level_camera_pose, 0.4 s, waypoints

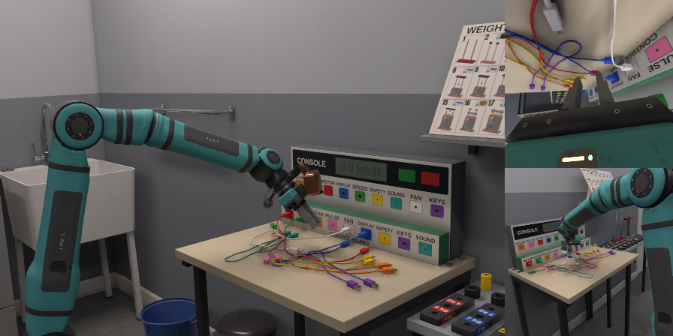R 164 441 1518, 62 76 -21, 32 0 95, 27. Camera 531, -1 18 98, 100 4 0
R541610630562576479532500595027

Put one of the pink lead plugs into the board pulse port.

R531612624543575450575500566027
